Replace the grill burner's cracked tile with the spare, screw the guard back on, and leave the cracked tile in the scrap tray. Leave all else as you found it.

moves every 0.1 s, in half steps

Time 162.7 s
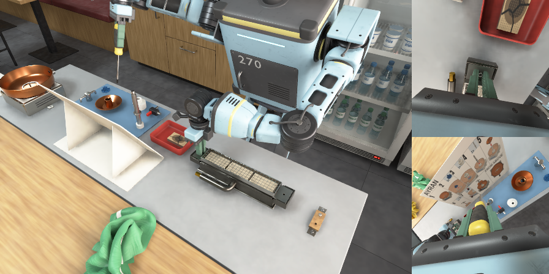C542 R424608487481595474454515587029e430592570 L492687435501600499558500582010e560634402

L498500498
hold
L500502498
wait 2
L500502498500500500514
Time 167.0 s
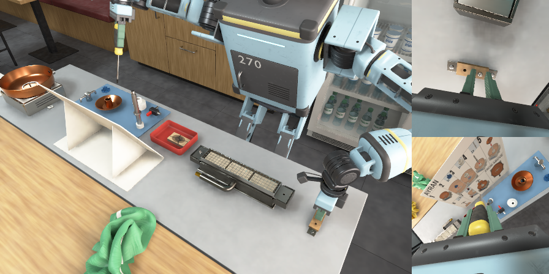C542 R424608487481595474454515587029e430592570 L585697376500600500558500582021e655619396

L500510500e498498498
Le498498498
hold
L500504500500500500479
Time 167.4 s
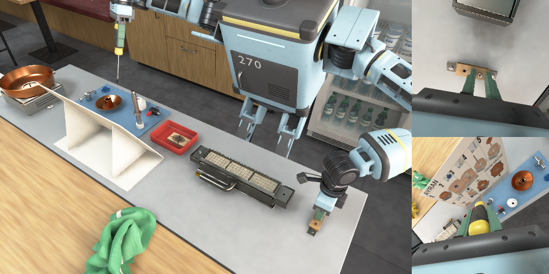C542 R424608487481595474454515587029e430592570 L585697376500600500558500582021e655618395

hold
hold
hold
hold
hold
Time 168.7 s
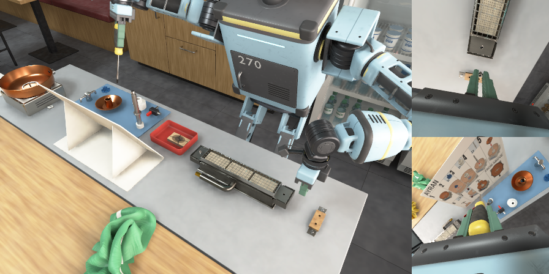C542 R424608487481595474454515587029e430592570 L568677384500600500558500582010e646617390

L430502535
L450502524
L477502512
L493500505
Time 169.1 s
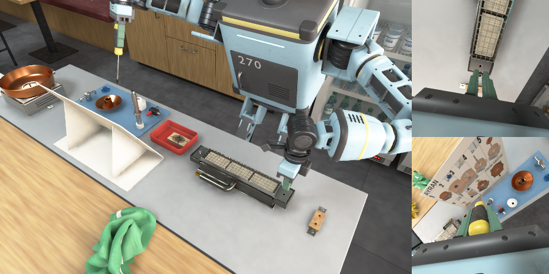C542 R424608487481595474454515587029e430592570 L559677389500600500557500582010e635620386

hold
hold
L500516500
L498530500
L498532502
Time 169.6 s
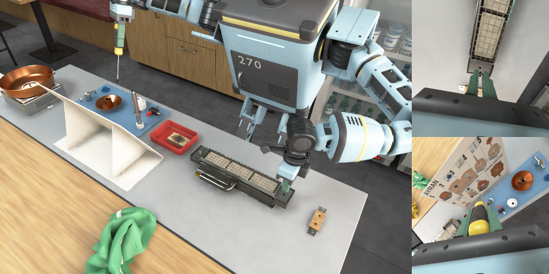C542 R424608487481595474454515587029e430592570 L558680389500600500557500582010e635621386

L498524502
L500518500
L500514500
L500510500
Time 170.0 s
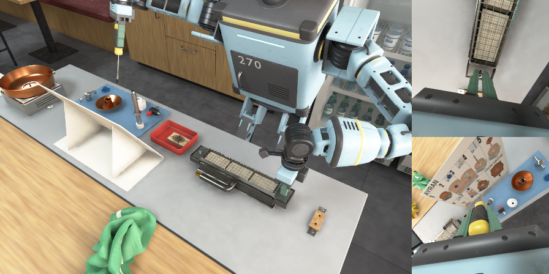C542 R424608487481595474454515587029e430592570 L558685389500600500557500582010e634623386

L500506500
L498502498
L496502497
L498502498
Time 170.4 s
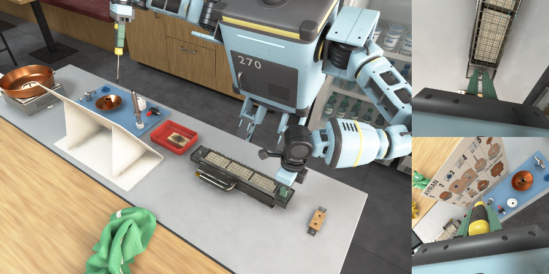C542 R424608487481595474454515587029e430592570 L558686389500600500557500582010e634624386

L502500498
L504500499
L504500501
L504502503
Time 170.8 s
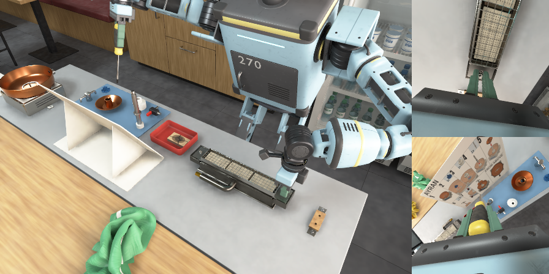C542 R424608487481595474454515587029e430592570 L558686388500600500557500582010e635623386

L501500504
L499500506
L495500503
hold
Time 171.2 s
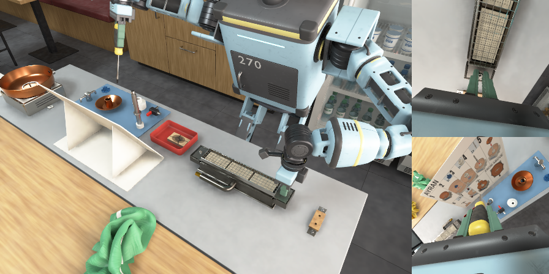C542 R424608487481595474454515587029e430592570 L558686389500600500558500582010e634624386

L496502497
L497502495
L499500496
L501500496
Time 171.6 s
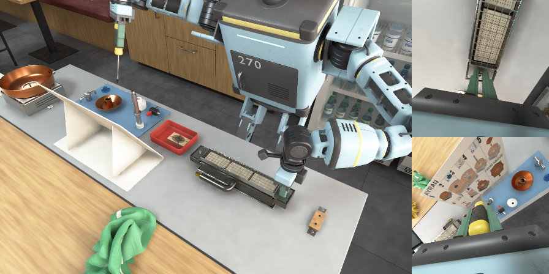C542 R424608487481595474454515587029e430592570 L558686389500600500557500582010e634624386

L505502497
L504502499
L504502503
L501502504
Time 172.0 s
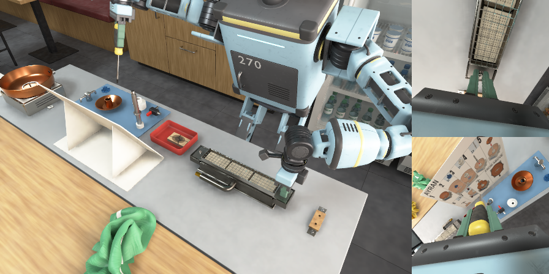C542 R424608487481595474454515587029e430592570 L558686389500600500557500582010e635624386

L499502506
L497502504
L496502499
L498502498
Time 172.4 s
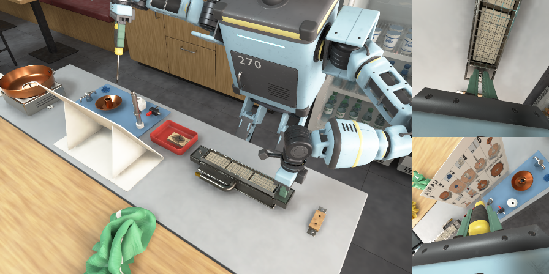C542 R424608487481595474454515587029e430592570 L558687389500600500557500582010e634624386

L500500498
L500502498
L500504498
hold
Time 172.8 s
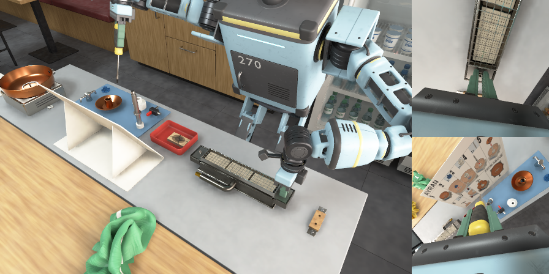C542 R424608487481595474454515587029e430592570 L558687389500600500558500582010e634624386

hold
L500500500
hold
hold
hold
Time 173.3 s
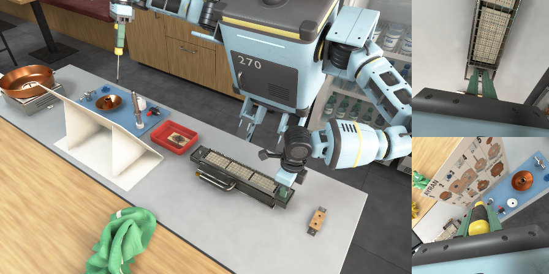C542 R424608487481595474454515587029e430592570 L558687389500600500557500582010e634624386

R519510488504488501500 L500500500500500500514
R543518470509476504500 L500496498
R561518453513464505500 L501474496
R574512446515456505500 L505448487502496502500
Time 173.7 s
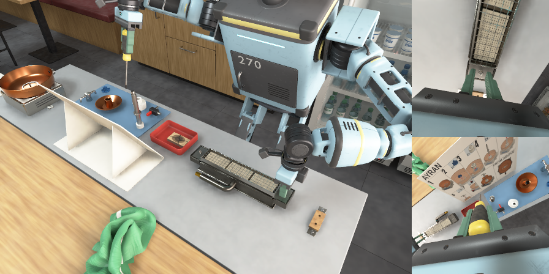C542 R433611480483596477437507577029e427590564 L558683389500600500557500582024e634623386

R579512445516452503500 L516438460505478517500
R581516443516452503500e489460416 L526440432510460533500
R582520441516452503500e491464414 L533444419515450538500
R582524441514450503500e496470409 L531444417515452538500
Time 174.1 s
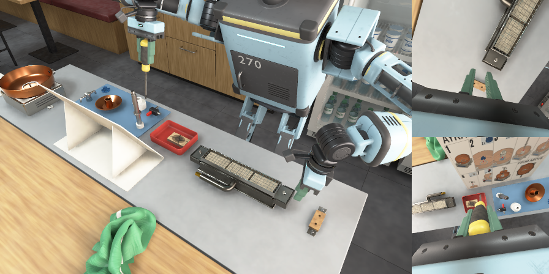C542 R451616468487598484413497550029e425582547 L564670374477597504531503595024e649616391

R578534440515450499500e499480406 L526456434514462529500
R575538442513450499500e503486407 L518468453510474520500
R575544444511452498500e510494402 L507484475506486511500
R579548445511452498500e515500399
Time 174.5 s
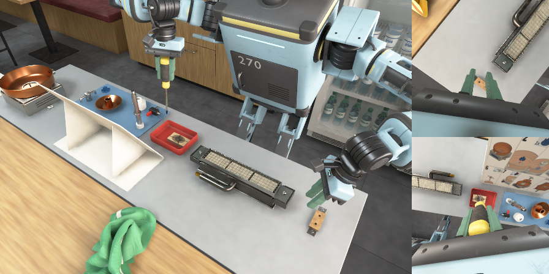C542 R468625455493599491401495515029e425578525 L567664366463593506514500599024e657612395

R579552443511450498500
R580558441511450498500
R577564444509452496500 L502502500
R572564447507454493500e535526409
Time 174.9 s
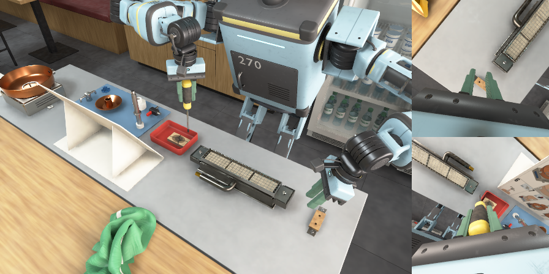C542 R485637443498600497403498477029e430582503 L567664366463593506515500599024e657612396

R558554459505462495500
R539538471503474496500
R520522484502488498500
R507506495500496500500
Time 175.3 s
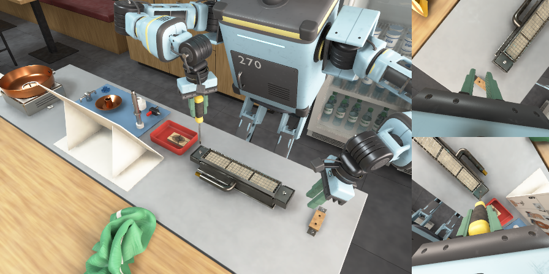C542 R492645438500600500408500462029e435587491 L567664366463593506515500599024e657612396

hold
hold
hold
hold
R498516500
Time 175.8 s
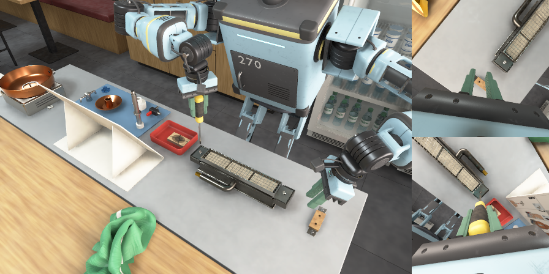C542 R492644438500600500408500461029e435586491 L567664366463593506515500599024e657612396

R498532502
R500536502
R500528500
R500522500
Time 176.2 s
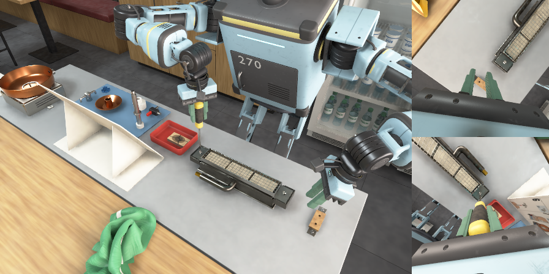C542 R492651438500600500408500461029e435590491 L567664366463593506515500599024e657612396

R500516502
R500510500
R500510500
hold
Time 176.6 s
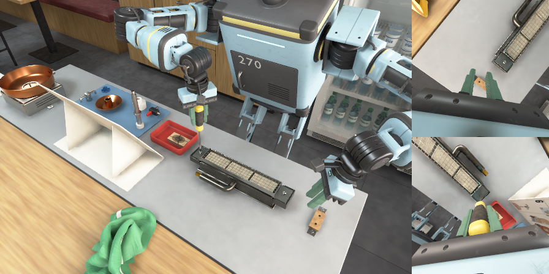C542 R492654438501600499408500461029e435592491 L567664366463593506515500599024e657612396

hold
R498506502502548500500e502492498
R500508500504594501500
R500508500504616501500
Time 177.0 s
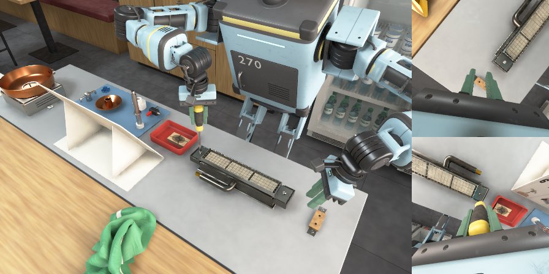C542 R492654438501600500400501504029e435591491 L567664366463593506515500599024e657612396

R499508504502618500500e502494498
R500508502502622500500e502492498
R500508500504620501500e503494496
R500508500504620501500e503494496
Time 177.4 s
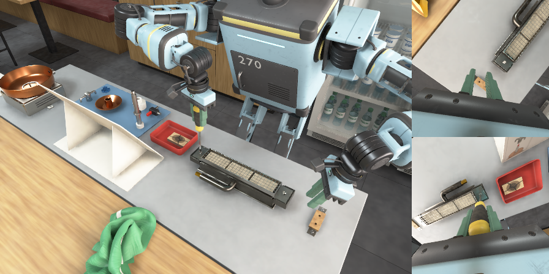C542 R493654438501600499440501580029e435589491 L567664366463593506515500599024e657612396

R500508500504620501500e503494496
R500508500504622501500e503494496
R502508502502622500500e502492498
R502508502502622500500e505490497
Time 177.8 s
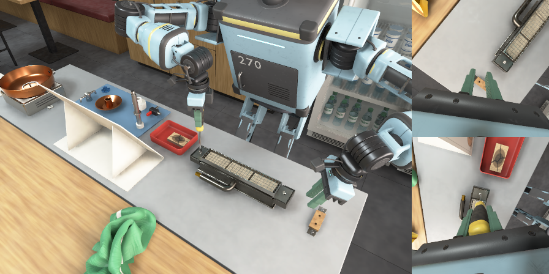C542 R493654438500600499525501597029e436587490 L567664366463593506515500599024e657612396

R498508500504620499500e505490497
R500508498504620499500
R500508502502620498500
R498508502502622498500e502492500
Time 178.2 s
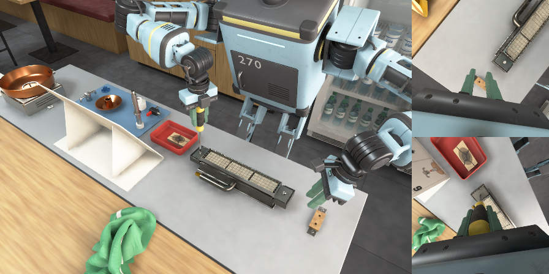C542 R493654437500600499590500543029e437585490 L567664366463593506515500599024e657612396

R500508500502622498500e502488500
R500508500502622498500e505492497
R500508500502622498500e502490500
R498508500502620498500e502490500
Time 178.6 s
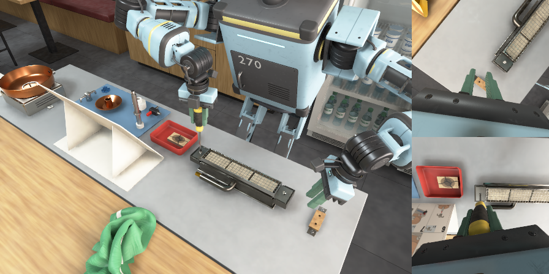C542 R492654437500600500590500456029e437582490 L567664366463593506515500599024e657612396

R498508500502622498500e504488499
R500508502500622498500
R502504502500614500500
R502498500500576500500
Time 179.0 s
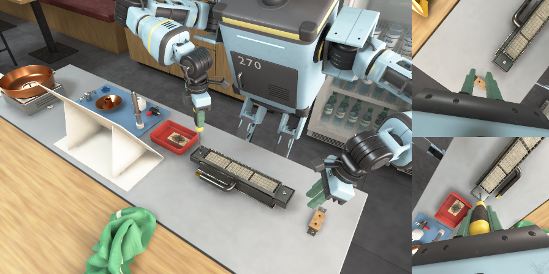C542 R492654438500600500528500404029e438579490 L567664366463593506515500599024e657612396

R502490500500526500500
R500490498500462500500
R500494498500410500500e496510501
R500500498500386500500
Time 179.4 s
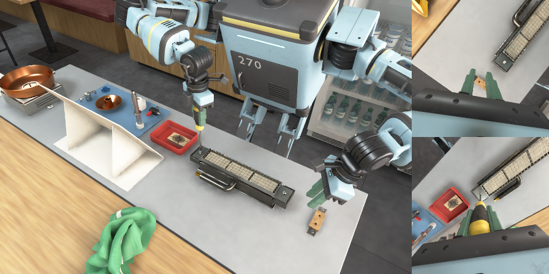C542 R493652437500600500561500421029e438580490 L567664366463593505515500599024e657612396

R498500500498380500500e498510500
R502502500500380500500
R500498502498380500500
R500500502498382500500e498512500
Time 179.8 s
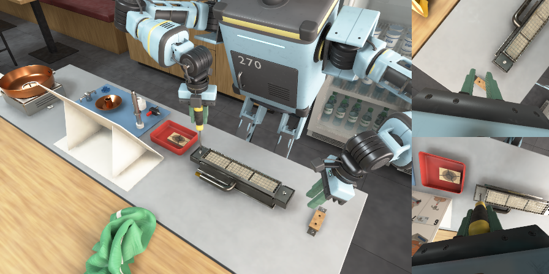C542 R492653438501600500600499498029e437583490 L567664366463593506515500599024e657612396

R500500502498380500500
R502500498500380502500
R502502500500380502500e496512499
R500500502498380500500
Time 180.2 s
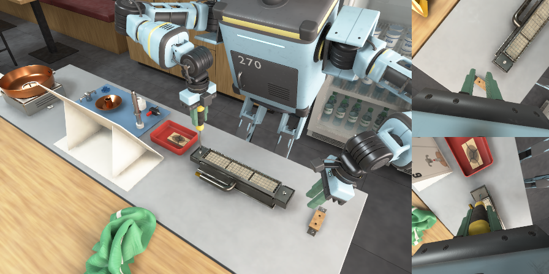C542 R493653438500600500565500576029e436586490 L567665366463593506515500599024e657612396

R499500504498380500500e498508502
R501500504498382502500
R502500502498380502500e500508498
R498500498500380500500
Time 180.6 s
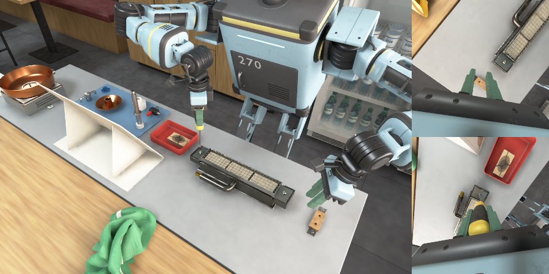C542 R493653438500600500482500598029e436588491 L567664366463593506515500599024e657612396

R498500498500378500500e498510500
R498500502498380500500
R500498502498382500500e495506505
R498500502498382500500
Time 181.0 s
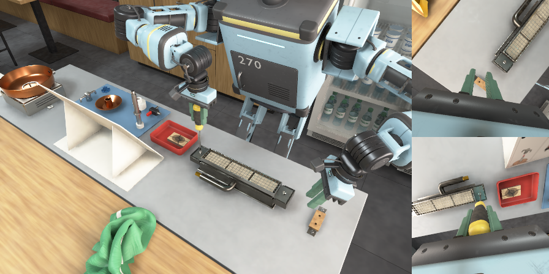C542 R492653438500600500412501548029e435590491 L567664366463593506515500599024e657612396

R498500500498378500500e500506500
R498500498500380500500
R500500500498388502500
R500508500498424500500e498506502
